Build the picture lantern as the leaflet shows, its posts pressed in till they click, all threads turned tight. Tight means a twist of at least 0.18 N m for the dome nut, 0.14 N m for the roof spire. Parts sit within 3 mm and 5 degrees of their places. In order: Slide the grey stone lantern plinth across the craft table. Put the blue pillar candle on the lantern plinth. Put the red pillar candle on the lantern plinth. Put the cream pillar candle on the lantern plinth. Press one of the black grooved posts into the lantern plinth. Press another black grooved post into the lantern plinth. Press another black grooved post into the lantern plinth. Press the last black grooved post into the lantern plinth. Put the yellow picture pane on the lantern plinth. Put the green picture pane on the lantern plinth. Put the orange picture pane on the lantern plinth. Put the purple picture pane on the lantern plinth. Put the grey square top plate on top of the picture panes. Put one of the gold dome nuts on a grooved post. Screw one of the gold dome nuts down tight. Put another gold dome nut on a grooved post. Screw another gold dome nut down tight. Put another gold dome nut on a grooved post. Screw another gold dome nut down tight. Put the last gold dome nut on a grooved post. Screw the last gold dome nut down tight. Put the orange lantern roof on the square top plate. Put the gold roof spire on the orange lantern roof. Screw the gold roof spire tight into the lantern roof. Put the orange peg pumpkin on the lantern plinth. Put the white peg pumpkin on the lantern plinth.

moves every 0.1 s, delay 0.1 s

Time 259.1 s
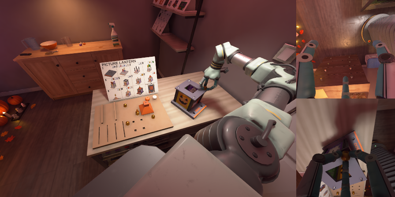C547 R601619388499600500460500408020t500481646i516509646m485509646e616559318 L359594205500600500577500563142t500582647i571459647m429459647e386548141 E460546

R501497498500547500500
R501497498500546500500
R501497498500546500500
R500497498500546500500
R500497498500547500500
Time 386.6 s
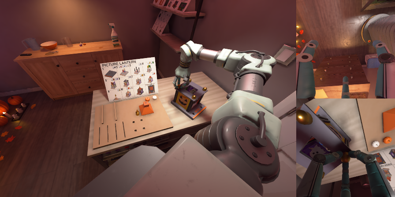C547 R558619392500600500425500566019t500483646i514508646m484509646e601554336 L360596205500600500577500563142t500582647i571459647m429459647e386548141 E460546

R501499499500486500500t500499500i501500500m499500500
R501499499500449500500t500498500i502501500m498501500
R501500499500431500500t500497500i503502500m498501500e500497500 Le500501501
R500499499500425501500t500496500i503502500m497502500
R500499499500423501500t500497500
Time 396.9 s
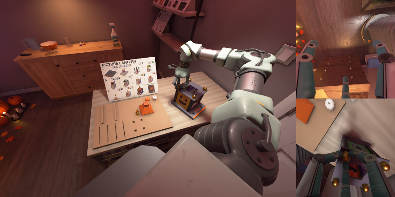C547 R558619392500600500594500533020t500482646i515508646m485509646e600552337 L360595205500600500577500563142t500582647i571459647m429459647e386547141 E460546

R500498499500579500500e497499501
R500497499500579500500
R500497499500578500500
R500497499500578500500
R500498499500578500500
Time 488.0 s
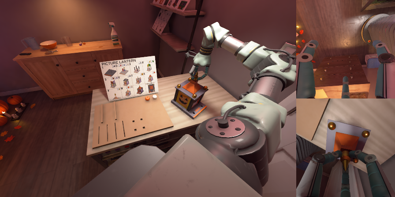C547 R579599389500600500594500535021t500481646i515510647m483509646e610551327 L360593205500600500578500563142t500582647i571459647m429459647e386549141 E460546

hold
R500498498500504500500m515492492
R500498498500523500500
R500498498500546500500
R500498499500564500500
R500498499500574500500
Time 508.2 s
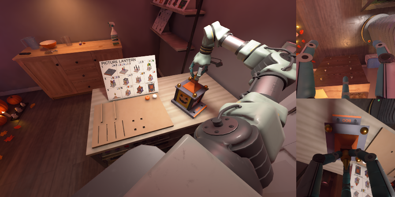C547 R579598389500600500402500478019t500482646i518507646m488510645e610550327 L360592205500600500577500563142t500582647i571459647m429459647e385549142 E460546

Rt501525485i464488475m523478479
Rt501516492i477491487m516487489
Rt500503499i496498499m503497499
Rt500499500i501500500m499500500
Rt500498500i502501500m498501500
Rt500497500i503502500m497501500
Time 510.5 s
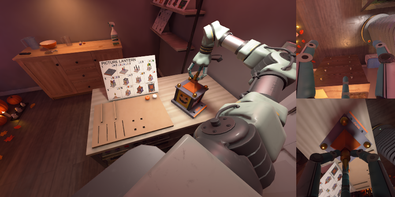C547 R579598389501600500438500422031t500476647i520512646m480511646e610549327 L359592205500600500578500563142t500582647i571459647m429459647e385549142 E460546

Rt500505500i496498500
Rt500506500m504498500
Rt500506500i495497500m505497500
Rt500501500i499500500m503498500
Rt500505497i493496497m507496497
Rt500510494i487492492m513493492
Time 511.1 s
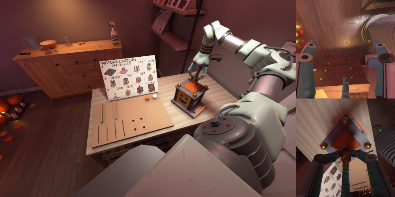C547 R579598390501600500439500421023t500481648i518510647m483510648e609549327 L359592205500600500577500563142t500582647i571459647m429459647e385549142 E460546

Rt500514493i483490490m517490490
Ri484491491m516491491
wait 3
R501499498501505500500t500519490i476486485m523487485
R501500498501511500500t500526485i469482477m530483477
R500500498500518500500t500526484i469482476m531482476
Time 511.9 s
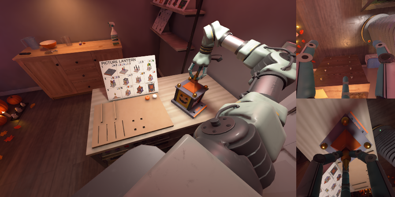C547 R579598390501600500437500422020t500483646i516509646m485509646e610549327 L359592205500600500577500563142t500582647i571459647m429459647e385549142 E460546

R500500498500523500500
R500500498500526501500i468483476
R501499498500527500500t500525485m528480477
R501499497500527500500i466486476m527479477
R501500497500527500500i465488476m525477478
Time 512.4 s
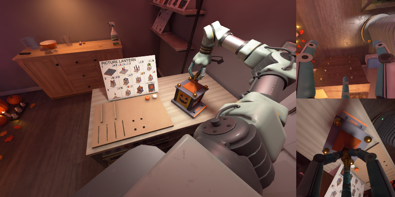C547 R579598390500600500417500444019t500483646i519505646m489512645e610549327 L360592205500600500577500563142t500582647i571459647m429459647e385549142 E460546

R500500497500522500500i463490476m523476479
R501499498500498500500
Ri461492476m521475479
Rt501525485m520474479
hold
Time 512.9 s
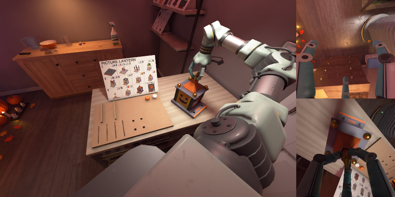C547 R579598389501600500412501453019t500483646i520505646m490512645e610549327 L360592205500600500577500563142t500582647i571459647m429459647e385549142 E460546

R500499499t501525485i461492475m521474479
Rt501522488i466493480m519477483
Rt500509496i485495494m509491495
Rt500499500i501500500m500501500
Rt500498500i501501500m499501500
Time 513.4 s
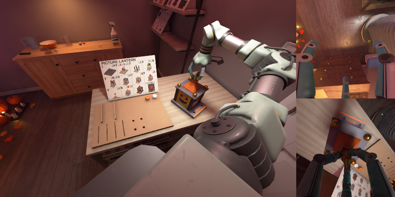C547 R579598390501600500413501451020t500483646i520506646m489512646e610549327 L359592205500600500577500563142t500582647i571459647m429459647e385549142 E460546

Rt500497500i502502500m498501500
Rt500497500i503502500m497501500
Rt500493500i504505500m492501500
Ri502505500m490501500
Ri500505500m492500500
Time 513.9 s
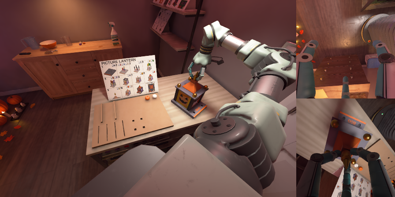C547 R579598390501600500412501452032t500476646i524509646m483514646e610549327 L360592205500600500578500563142t500582647i571459647m429459647e385549142 E460546

hold
hold
Ri500501500
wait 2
R501485498t500494500i504503500m495502500e499493501 Le500492499
R498471499501500500500
R484460500502498501500
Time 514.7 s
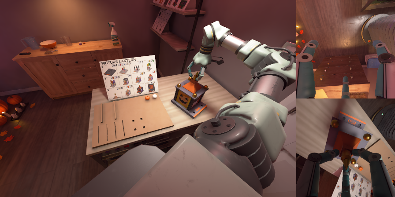C547 R579598389501600500412501452039t500473646i524514646m476514646e610549327 L359592205500600500578500563142t500582647i571459647m429459647e385549142 E460546

R467464501503496501500i502501500
R449484501504495502500
R438504503505494502500e473528526
R434523503505494501500e474522522
R434533503505494501500e474520520
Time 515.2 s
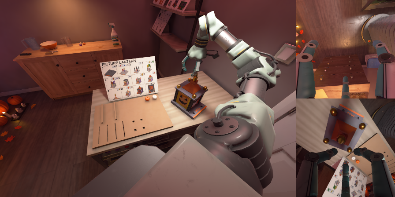C547 R567590391499600504415501448048t500468646i527516646m472516646e603557334 L359594205500600500577500563142t500582647i571459647m429459647e385549141 E460546

R434537503506494501500e471524520
R434539503506494502500e470525519
R434539503506494502500e465528520
R435540503505494502500e464526519
R435540503505494502500e461526518
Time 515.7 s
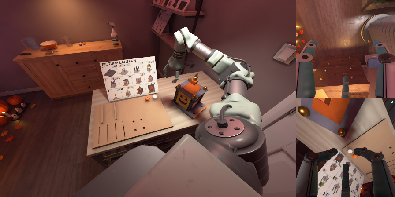C547 R541604393498599511419505441048t500468646i528516646m472516646e593566342 L360594205500600500577500563142t500582647i571459647m429459647e386549141 E460546

R435540503505494501500e459524517
R437542503506493501500e459523515
R440546503506493501500e459522513
R448552503506494501500e464526508
R456556502506494501500e468529504
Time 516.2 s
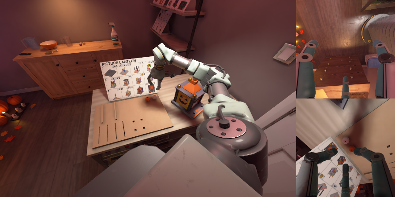C547 R516620395496598517424508435048t500468646i528516646m472516646e578575348 L360594205500600500577500563142t500582647i571459647m429459647e386549141 E460546

R469555501505495501500e478526500
R482549500504496501500e486521498
R492533499
hold
hold
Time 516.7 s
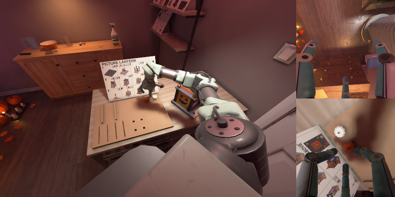C547 R504640396494597523429512431048t500468646i528516646m472516646e570584349 L360594205500600500577500563142t500582647i571459647m429459647e386549141 E460546

hold
hold
hold
R501508499
R501517499
R501523499
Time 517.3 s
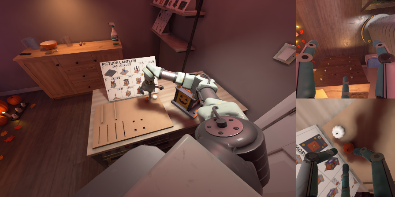C547 R504642396493597523429512431048t500468646i528516646m472516646e569585349 L360594205500600500577500563142t500582647i571459647m429459647e386549141 E460546

R500523500t500503500i497498500m503498500
R501520500t500504500i496498500
R501516500i496498500
R501510499t500504500i496498500m503498500
Rt500504500i496498500m503498500
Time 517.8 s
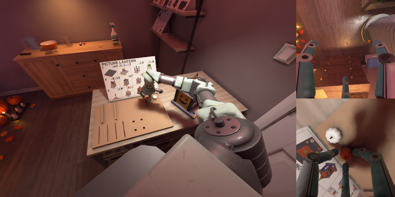C547 R503651396494597523429512431042t500471646i525514646m474515646e568589347 L360594205500600500577500563142t500582647i571459647m429459647e386549141 E460546

Ri496498500m503498500
R501500500t500504500i496498500m503498500
Rt500499501i501500500m503498501
Ri501500500m503498501
Rm504498500
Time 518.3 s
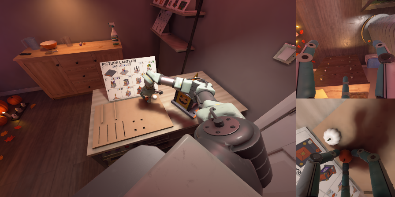C547 R504653396494597523429512431034t500475647i521513647m478512646e568590347 L360594205500600500577500563142t500582647i571459647m429459647e386549141 E460546

Rt500503499i496498499m502499499
Rt500507498i492495497m506497497
R501499499t500508497i490495496m507496496
hold
hold
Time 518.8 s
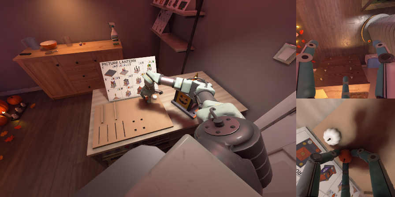C547 R504653396493597523429512431032t500475647i521512647m481511646e568590347 L360594205500600500577500563142t500582647i571459647m429459647e386549141 E460546

R501485499i492495497
R504471498500499500500i492494497
R515455493500498500500
R530448485500496500500
R545449478500495500500
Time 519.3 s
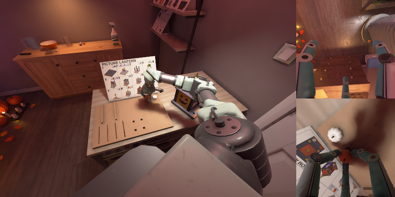C547 R504647396493597523429512430032t500475646i521512646m480511646e570587348 L360594205500600500577500563142t500582647i571459647m429459647e386549141 E460546

R555455472500494500500t500507498i491494496m508495497
R561462469500494500500t500508497i489494495m509495496
R564466468500494500500t500509497i488493495m510494496
R565468468499494500500
R565468467499494500500i489493495
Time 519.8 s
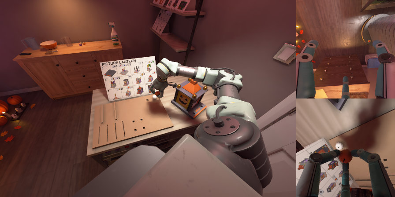C547 R524630386492597524434512426031t500475646i520512646m481511646e592572341 L360594205500600500577500563142t500582647i571459647m429459647e386549141 E460546

R564468467499494500500
R564468467500494500500t500508497i491494496m508496496
R564468467500494500500t500507498i492495497m507496497e541428445
R565469466500494500500
R565469466499495500500t500506498
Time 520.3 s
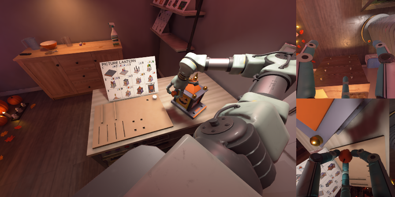C547 R548618373490597523441513420031t500475647i520512646m481511646e612546323 L360594205500600500577500563142t500582647i571459647m429459647e386549141 E460546

R565469466499495500500
R565469467499495500500
R565471467500494500500
R566479469500494500500e514475432
R565492472500494500500
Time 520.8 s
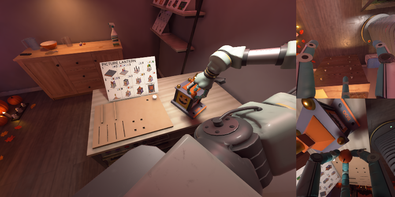C547 R573606360488597521447512416031t500475647i521512646m481511646e622525297 L359594205500600500577500563142t500582647i571459647m429459647e385549142 E460546

R550518482500494500500
R532543494499494500500
R511563506499494500500
R498571514499494500500
R490573517500494500500t500508497i491494496
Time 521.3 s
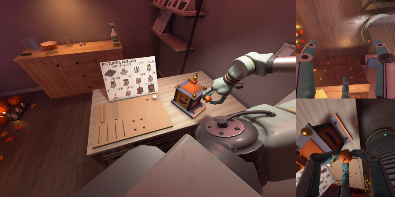C547 R590613355486597520454512412031t500475647i521512646m481511646e625525286 L359594206500600500578500563142t500582647i571459647m429459647e385549143 E460546

R487571517500495500500t500509497i490493496m509495497e495539546
R487562514501496500500t500510496i488493495m510495496
R490549511501497499500
R494531507501498499500
Rm510494496
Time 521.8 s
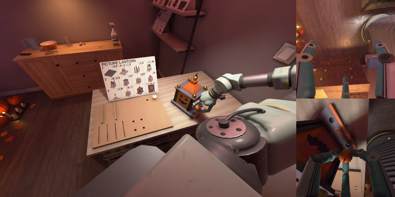C547 R586640360485597519460511409031t500476647i520513646m481511646e624539302 L359594205500600500577500563142t500582647i571459647m429459647e385549142 E460546

R499505501t500507497i490493495m508495496
Rt500506498i492494497m506496498
hold
Ri492495497
R500500499m507496497
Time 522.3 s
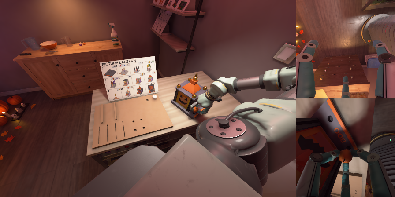C547 R585644362485597519461512409032t500475647i521512647m480511646e623541305 L359594205500600500578500563142t500582647i571459647m429459647e385549142 E460546

R500506499
R500511498
R501511498
hold
hold
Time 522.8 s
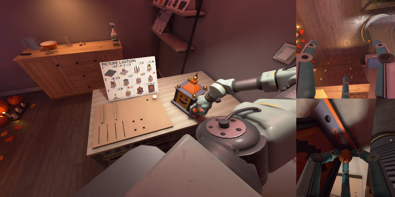C547 R585647361485597519460512409032t500475647i521513647m480511646e622542307 L359594205500600500577500563142t500582647i571459647m429459647e385549142 E460546

R500500499
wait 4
R500500500
R500502500
R500504500
R500506499
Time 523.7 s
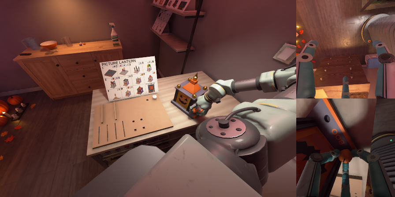C547 R585648361485597519461512409032t500475647i521513647m480511646e622543307 L359594205500600500577500563142t500582647i571459647m429459647e385549142 E460546

R501506499
R501507499
R501507499
R500506499
hold
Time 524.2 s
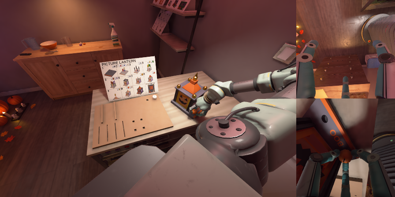C547 R585651361485597519460512409032t500475647i521513647m480511646e622544309 L359594205500600500577500563142t500582647i571459647m429459647e385549142 E460546

R500499499
Rt499508497i491494496m508496497
Rt499508497
hold
Rt499507497
hold
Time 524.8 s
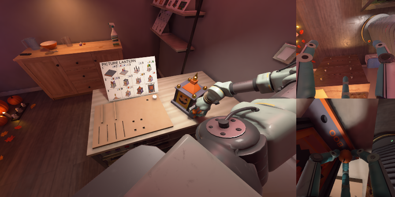C547 R585651361485597519460512409031t500475646i521512647m481511646e621544309 L359594205500600500578500563142t500582647i571459647m429459647e385549142 E460546

Rt499506498i493496497m506496498
R500499500500499500500t500502499i497498499m502499499
Rt500499500i501500500m499500500
Rt500498500i502501500m498501500
R501497499t500499500i501500500m500501500
R503488496t500499500i501501500m499501500
R506474493500501500500t500495500i505503500m494503500
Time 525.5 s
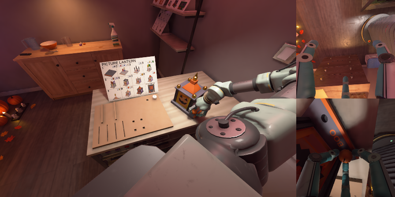C547 R585651362485597519461512409035t500473647i523513647m479512646e621544309 L359594205500600500577500563142t500582647i571459647m429459647e385549142 E460546

R510457488500502500500m493503500
R512442484500504500500m494503500
R514433481500505501500i502501500
R514428481500505501500
R513427482500506500500e505464451
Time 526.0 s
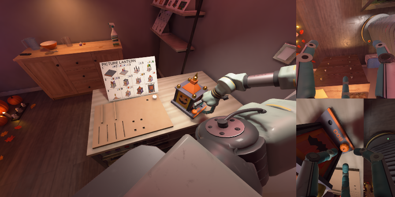C547 R588633357486597520458512410047t500468647i527516647m473516646e624535298 L359594205500600500577500563142t500582647i571459647m429459647e385549142 E460546

R509427484500506500500
R495432493500506500500
R480440504500505500500
R462460518500505501500
R449480529499505501500
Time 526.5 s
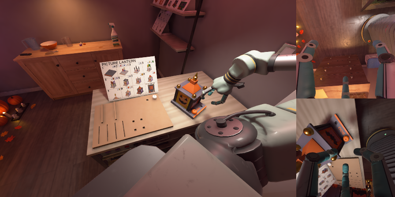C547 R588607354488597521451513414048t500468647i528516647m472516646e624522284 L359594206500600500577500563142t500582647i571459647m429459647e385549142 E460546

R441499536499506501500
R439509539500506500500
R439514540500506500500e481535569
R439515539501506500500e479547568
R439515539501506501500
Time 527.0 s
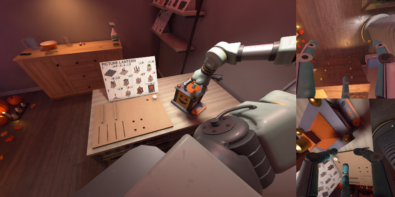C547 R566607368489597521445512418048t500468647i528516647m472516646e619526304 L359594205500600500578500563142t500582647i571459647m429459647e385549142 E460546

R438515539501506501500
R439515540501506501500
R439516540500506500500
R440518539500507500500
R440520538500507500500
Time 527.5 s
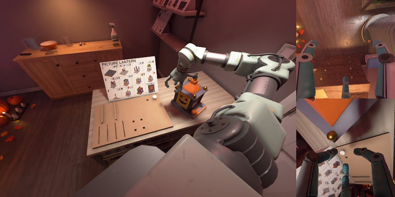C547 R542613384491597522439512422048t500468647i528516647m472516646e608553329 L359594205500600500578500563142t500582647i571459647m429459647e386549141 E460546

R442527535501507500500
R446535532501506500500
R456547526501505500500
R467556520501505500500e460535511
R479556512501505500500e474527504
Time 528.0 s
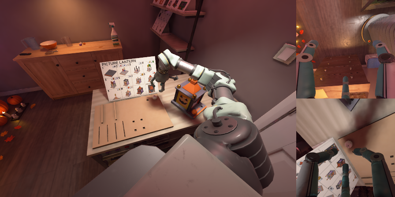C547 R522626398492597522432511428048t500468647i528516647m472516646e585578344 L360594205500600500577500563142t500582647i571459647m429459647e386549141 E460546

R490550506e485520500
R496533502
hold
hold
hold
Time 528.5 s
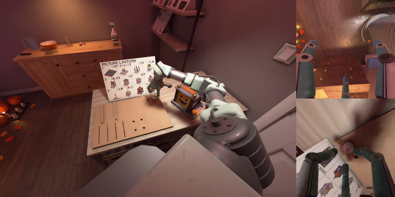C547 R518642400493597523429512430048t500468647i528516647m472516646e578586344 L360594205500600500577500563142t500582647i571459647m429459647e386549141 E460546

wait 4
R502498500
hold
hold
hold
R501508500
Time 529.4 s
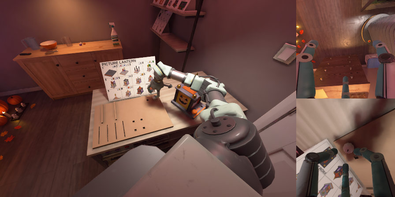C547 R518642400493597523429512430048t500468647i528516647m472516646e579586344 L360594205500600500577500563142t500582647i571459647m429459647e386549141 E460546

R500517499
R500524499
R500524499t500504500i496497500m503498500
R500520499t500505500i495497500m504498500
R501516499t500505500
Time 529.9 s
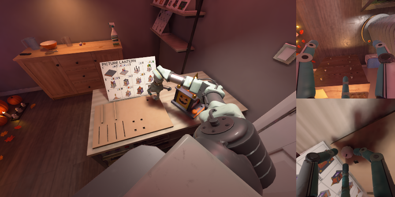C547 R518649400493597523429512430045t500470647i526515647m473515646e578589343 L360594205500600500577500563142t500582647i571459647m429459647e386549141 E460546

R501510499t500505500i495497500m504498500
Rt500505500i495497500m504498500
Rt500505500i499500500m504498500
Rt500501500m504498500
R500500500t500501500i497498499m501500500
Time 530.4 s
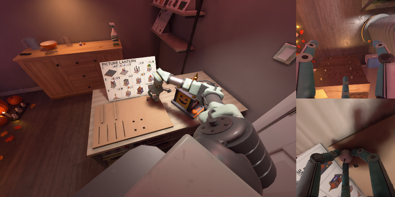C547 R518652400493597523429512430034t500476647i522513647m478513647e577591343 L360594205500600500577500563142t500582647i571459647m429459647e386549141 E460546

Rt500504498i492495497m504497498
Rt500507497i489493496m507495497
Rt500508496i489493495m508495496
Rt500509497i489493495m509495496
Rt500509497i488492495m510494496
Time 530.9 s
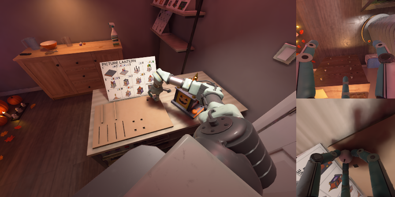C547 R518653401493597523429512430031t500477646i521512647m479512646e577591343 L360594205500600500577500563142t500582647i571459647m429459647e386549141 E460546

Rm510494496
hold
R501497500i488493495
R501487500
R501472500
R501452500500499500500
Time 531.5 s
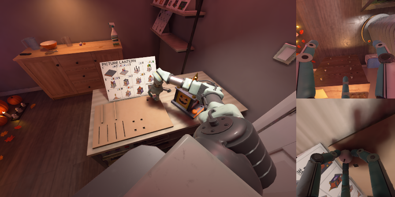C547 R518651400493597523429512430031t500477647i521512647m479512646e577591343 L360594205500600500577500563142t500582647i571459647m429459647e386549141 E460546

R501436499500498500500
R501426499500497500500t500506498i492494497m507496497
R501422499500496500500
R501421499500496500500t500507497
R502421499500496500500
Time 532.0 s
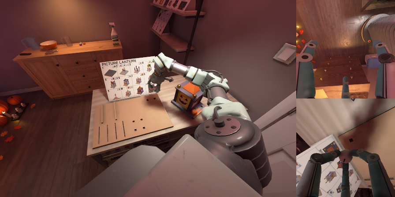C547 R518627401493597524431512428031t500477647i521512647m479512646e579580346 L360594205500600500577500563142t500582647i571459647m429459647e386549141 E460546

R504421498500496500500
R508422496500496500500
R519426492499496500500
R531433487499496500500
R547447482499496500500
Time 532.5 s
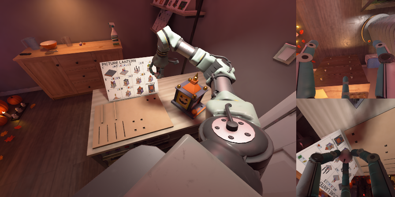C547 R521597399491597523435512425031t500477646i521512647m479512646e580566349 L360594205500600500577500563142t500582647i571459647m429459647e386549141 E460546

R559462477500495500500
R568477474500495500500
R572488472500496500500
R573494472500496500500
R573497472500496500500
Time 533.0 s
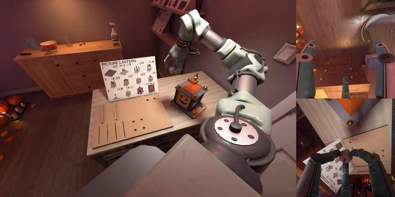C547 R544585390490597522440512421031t500477646i521512647m479512646e598556339 L360594205500600500577500563142t500582647i571459647m429459647e386549141 E460546

R573497471500496500500
R573497471500496500500
R573497471499496500500
R573497471500496500500e535482438
R574497471500496500500
